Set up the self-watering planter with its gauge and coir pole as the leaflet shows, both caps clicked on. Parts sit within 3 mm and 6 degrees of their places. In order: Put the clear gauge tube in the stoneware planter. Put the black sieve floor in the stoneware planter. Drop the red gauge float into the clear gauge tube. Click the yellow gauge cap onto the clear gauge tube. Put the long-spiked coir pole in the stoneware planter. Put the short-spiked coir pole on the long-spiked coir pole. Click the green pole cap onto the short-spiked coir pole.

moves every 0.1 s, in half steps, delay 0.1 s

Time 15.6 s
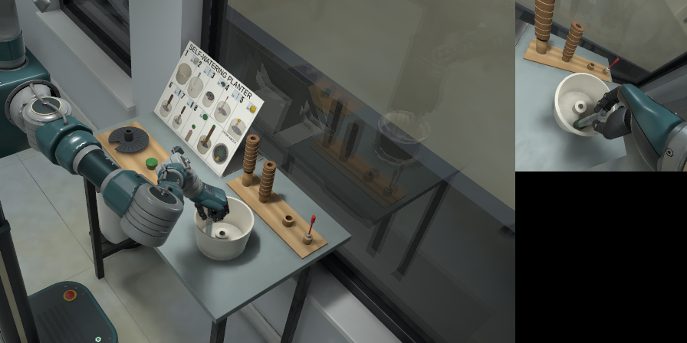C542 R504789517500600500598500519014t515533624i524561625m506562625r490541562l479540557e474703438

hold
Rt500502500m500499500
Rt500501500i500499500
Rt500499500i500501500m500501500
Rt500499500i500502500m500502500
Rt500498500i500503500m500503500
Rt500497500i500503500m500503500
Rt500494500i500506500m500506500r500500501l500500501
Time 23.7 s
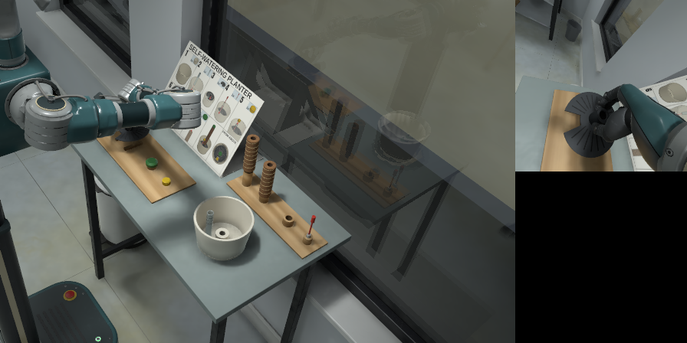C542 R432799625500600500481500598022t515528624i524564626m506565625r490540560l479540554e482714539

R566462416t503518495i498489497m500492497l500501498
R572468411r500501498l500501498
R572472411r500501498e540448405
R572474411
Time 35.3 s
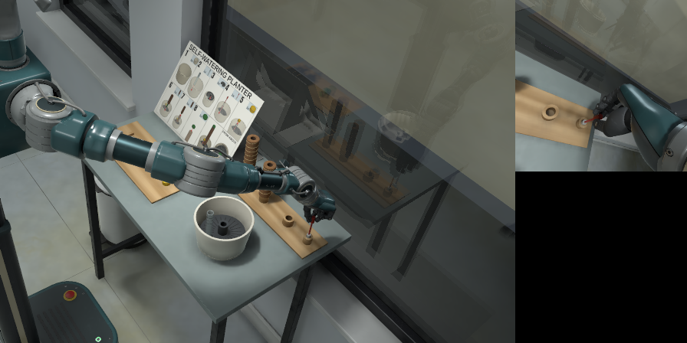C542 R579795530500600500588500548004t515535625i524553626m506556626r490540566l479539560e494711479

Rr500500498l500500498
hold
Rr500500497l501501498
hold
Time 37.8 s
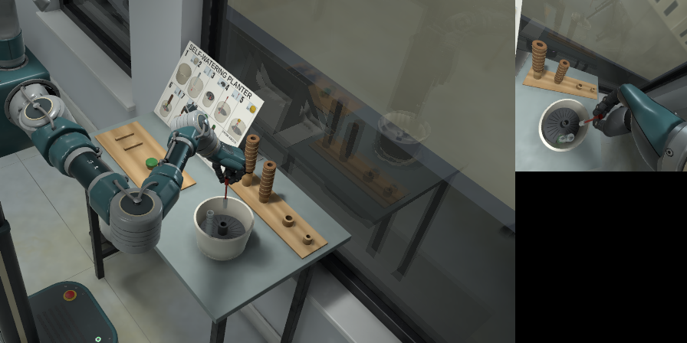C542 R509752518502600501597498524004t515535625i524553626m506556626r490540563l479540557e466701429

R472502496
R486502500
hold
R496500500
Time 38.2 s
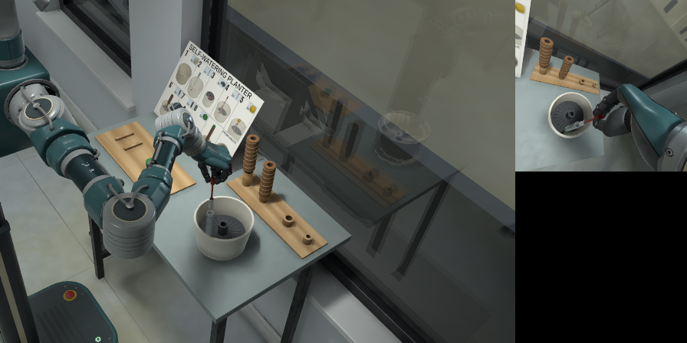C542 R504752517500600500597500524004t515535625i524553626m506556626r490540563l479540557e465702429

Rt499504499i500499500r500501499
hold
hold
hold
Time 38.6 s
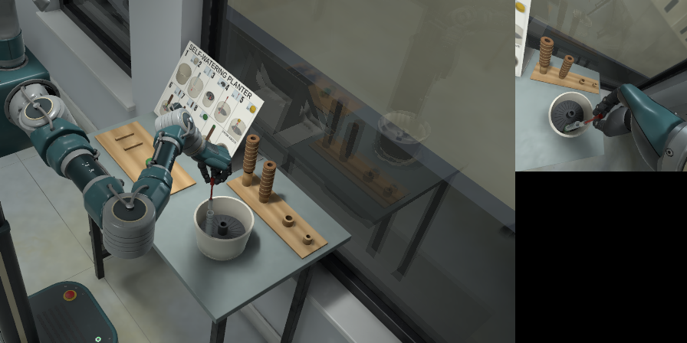C542 R504753517500600500597500524004t515536625i524553626m506557626r490541562l479540557e465702429

hold
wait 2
R499500502
hold
Rt501504499
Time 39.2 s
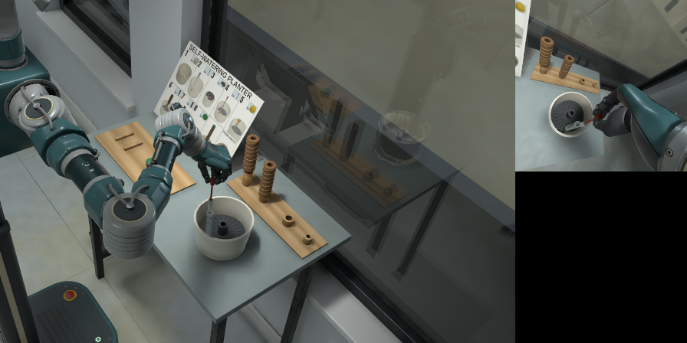C542 R504753517500600500597500524004t515536625i524553626m506557626r490541562l479540557e465702429

hold
hold
R497514505
R499528509
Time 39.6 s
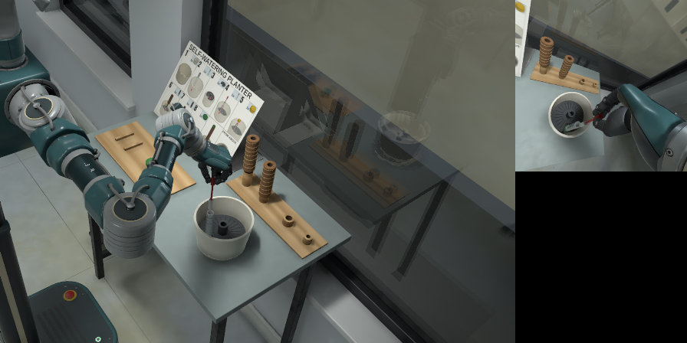C542 R504753517500600500597500524004t515536625i524553626m506557626r490541562l479540557e465701429

R499534509
R500530504
R496538500
R496550500
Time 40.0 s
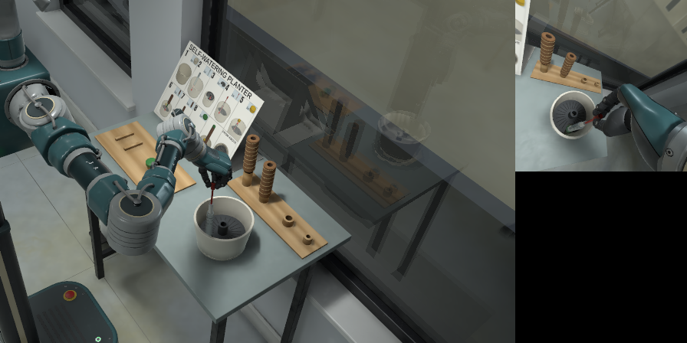C542 R504760518500600500597500524004t515536625i524553626m506557626r490541562l479540557e467701431

R497562498
R497570498
R497570498
R496564500
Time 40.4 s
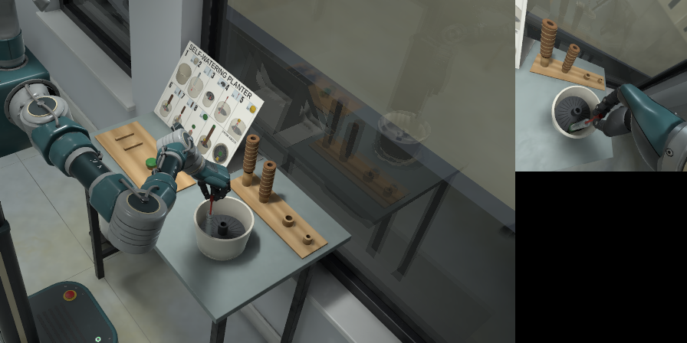C542 R504773518500600500597500524004t515536625i524553626m506557626r490541562l479540557e470702433

R497548498
R496532500
hold
R497502501
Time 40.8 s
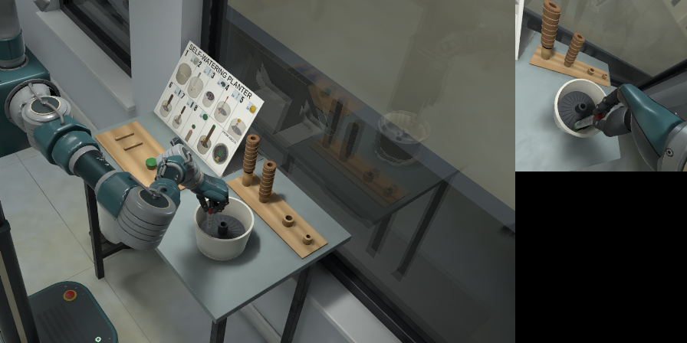C542 R504782518500600500597500524004t515536625i524553626m506557626r490541562l479540557e472702435

R497500501
hold
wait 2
Rt500502499m500499499
Rt499500500i500499500m500499500
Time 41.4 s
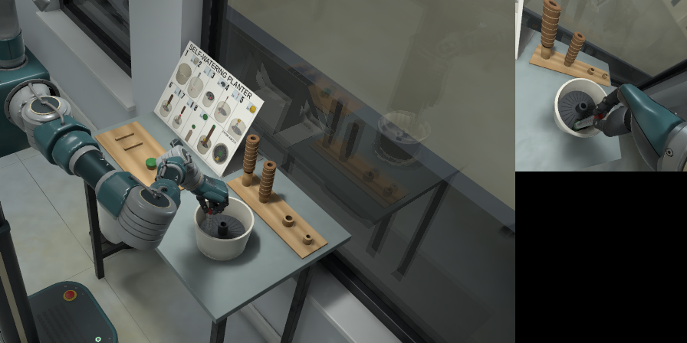C542 R504782518500600500597500524004t515536625i524553626m506557625r490541562l479540557e472702435

Rt500499500i500501500m500501500
Rt500498500i500502500m500502500
Rt500498500i500504500m500503500
Rt500497500i500504500m500504500
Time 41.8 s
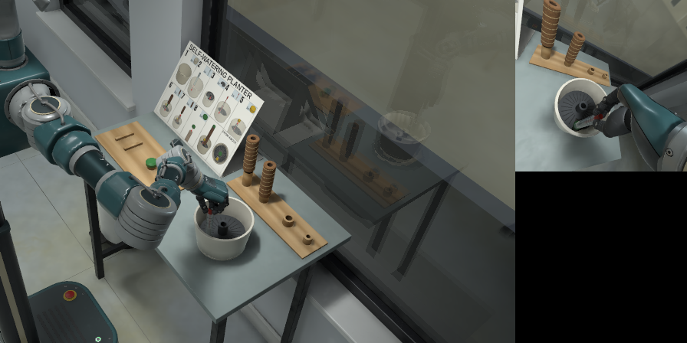C542 R504782518500600500597500524008t515534625i524555626m506558625r490541562l479540557e472702435

R497498501t500493500i500513500m500510500r500500501l500500501
Rt500489500i500516500m500517500r500500502l500500502
Rt500485499i499517499m500523499
Rt500487499i499513499m500513500r500500502
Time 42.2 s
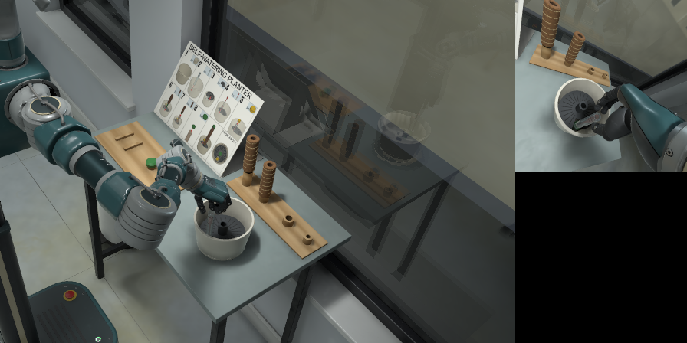C542 R504782518500600500597500524034t515523625i524571626m506574625r490541564l479540558e472702435

Rt500493499m500504500l500499501
Rt500497500r500499502
hold
hold
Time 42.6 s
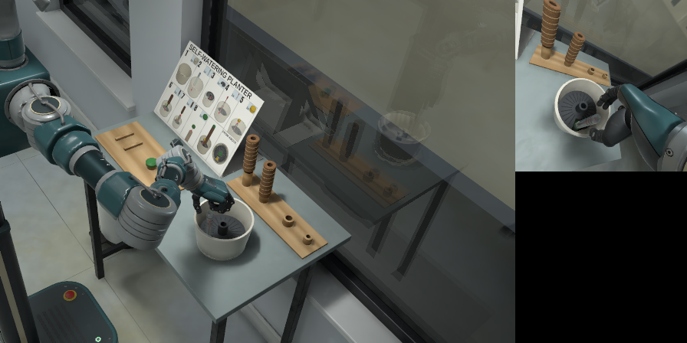C542 R504782518500600500597500524048t515516624i523578625m506579625r490540566l479539559e472702435

hold
R497498501
R497488501
R497472501
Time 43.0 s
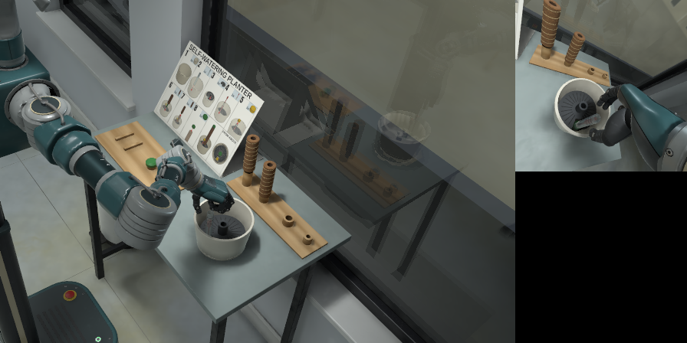C542 R504782518500600500597500524048t515515624i523578625m506578625r490540566l479539559e471702435

R489470514
R475482539500498500500
R459504567500492500500
R449524583500484500500
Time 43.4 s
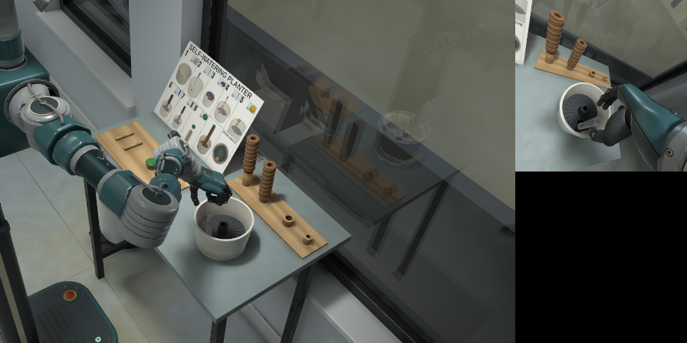C542 R500778525500600500597500526048t515516624i523578625m506578625r490540566l479539559e476702440

R444540590500478500500
R443546592500474500500e560514603
R443550589500474500500e554514604
R444550587500474500500
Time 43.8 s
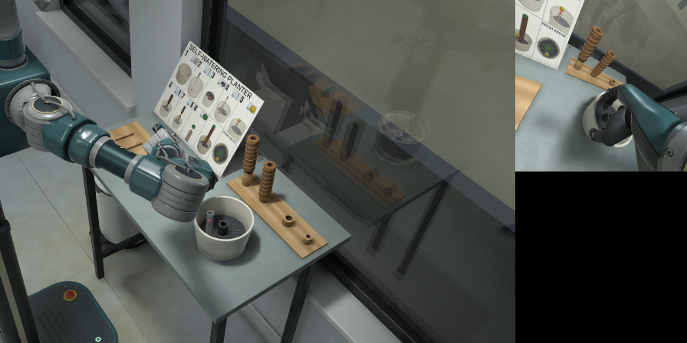C542 R490787543500600500591500542048t515516624i523578625m506578625r490540566l479539559e489704461

R444552587500476500500
R444552587500476500500
R445552589502474501500e514538604
R446554587502474501500e507536600
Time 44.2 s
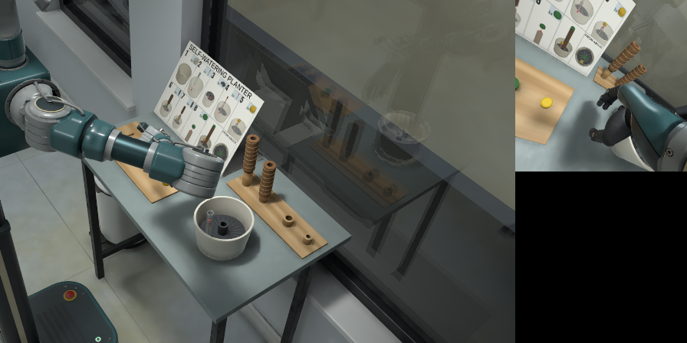C542 R479798562500600499582500557048t515516624i523578625m506578625r490540566l479539559e494712483

R448554585500476500500e499540597
R448556581500480500500e492546590
R458548566503486499500e488538573
R470538543e489532547
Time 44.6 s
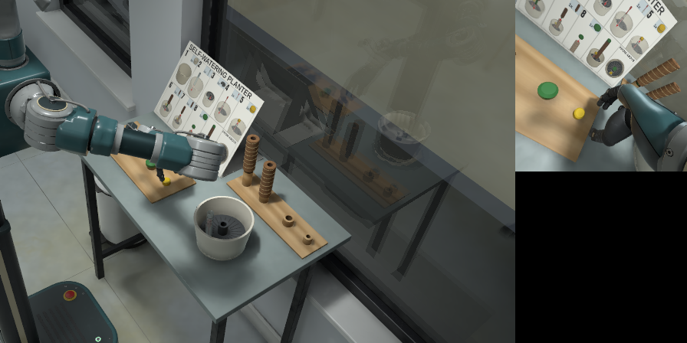C542 R469810578500600500573500569048t515516624i523578625m506578625r490540566l479539559e493720502

R484526521
R492514509500500500500
R495504504
R498500503
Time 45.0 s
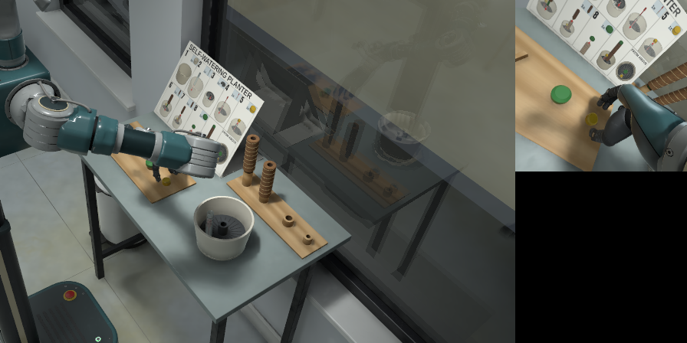C542 R467813581500600500572500569048t515516624i523578625m506578625r490540566l479539559e492724506

hold
hold
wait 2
R497512501t500506500i500495500m500496500
R496524500
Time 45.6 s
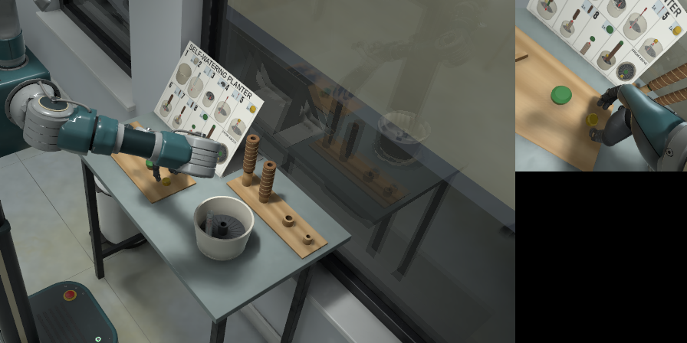C542 R468814581500600500572500569046t515516624i523577625m506578625r490540566l479539559e492724506

R496530500i500495500m500496500
R496528500t500504500i500495500m500496500
Rt500504500i500495500m500496500
R497506501t500504500i500495500m500496500
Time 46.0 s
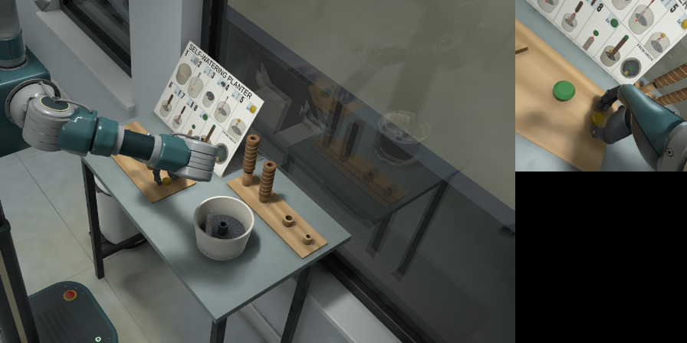C542 R467820581500600500572500569034t515523624i523570625m506572625r490540566l479539559e491728506

Rt500504500i500495500m500496500
Rt500504500i500495500m500496500
Rt500504500i500495500m500496500
Rt500505500i500495500m500496500
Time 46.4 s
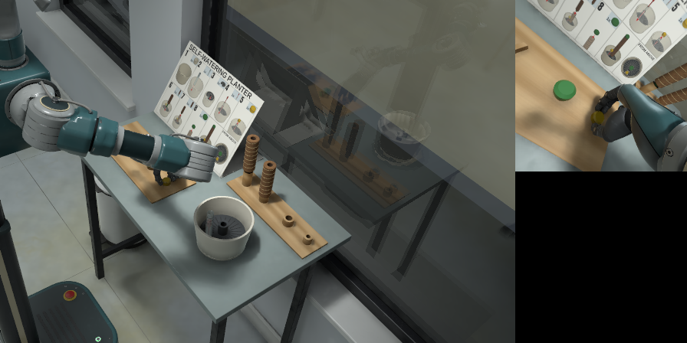C542 R467820581500600500572500569025t515527625i523565626m506567625r490540566l479539559e491728506

Rt500499500i501500500m500496501
Rm500496500
R498496499t500506498i500496499m500499499
R498482499t501513497i499494498m500498498r500500497l500501498
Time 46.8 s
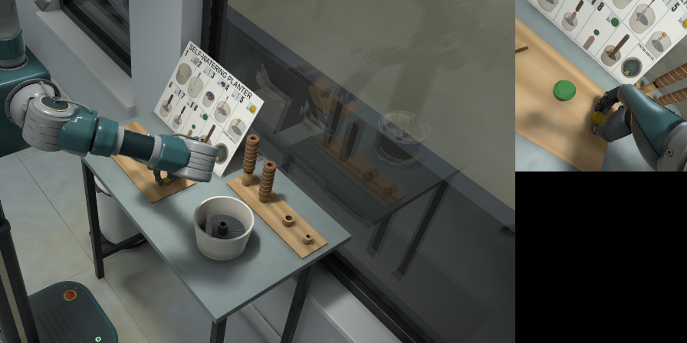C542 R467819581500600500572500569024t515526625i524564626m506565626r490540566l479539559e491728506

R500462496t501511498i499495499m500499499l501500497e510472492
R512444477500502500500i499495499m500497499r500500497e516456472
R525432454500506500500t501509498m500496499r500500497l501501498e518450443
R537430431500514500500i499494498r500500497l501500498e516450415
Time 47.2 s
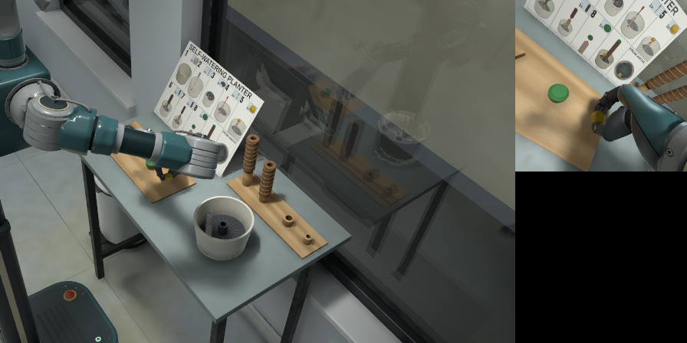C542 R470809577500600500574500568021t515528624i524564626m506566625r490540563l479539557e494720500

R544434421500520500500t501510497i499493498m500495498r500500497l500500498e509452408
R547440416498524499500t501511497r500500497l500500498e504450405
R548442414498524499500t501513497i499493498m500494498l500500498
R548444414498524499500r500501497l500501498
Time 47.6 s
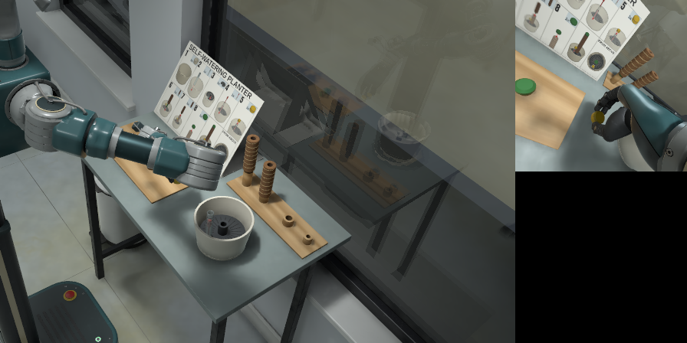C542 R480797560500600500583500555021t515528624i524563625m506565625r491540559l479540554e494711480

R551444414500526500500l500501498
R551446414500526500500i498493498e467462393
R552446412498524499500t501511497i498494498m499496498r499501499l500501499
R549448413498524499500t501512497i498493498m499495498l500501499
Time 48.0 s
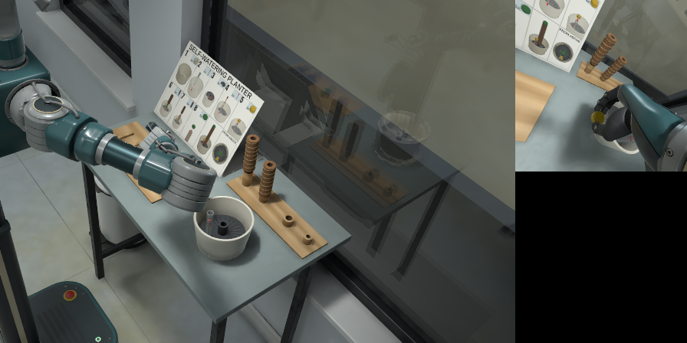C542 R492784539500600500593500538021t515528624i524563625m506565625r490541557l478541552e488703458

R549448413500524500500t501511497i499494498m500496498r499501499
R549452413500522500500t501509498m500497499r500502499
R548458419498516499500
R536474437498510499500
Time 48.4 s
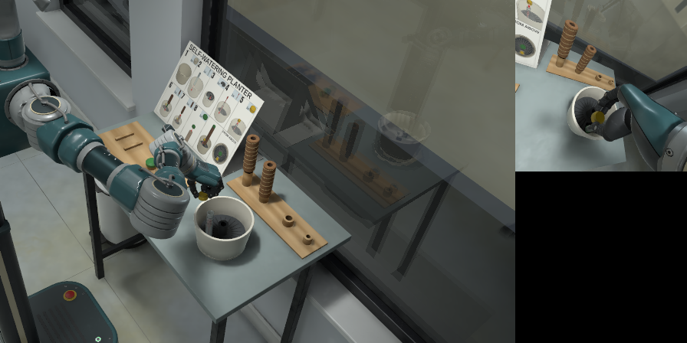C542 R501776523500600500597500526021t515528624i524563625m506566625r490543556l478542551e474701437

R523488460i499495499
R510498480
R504500491
hold
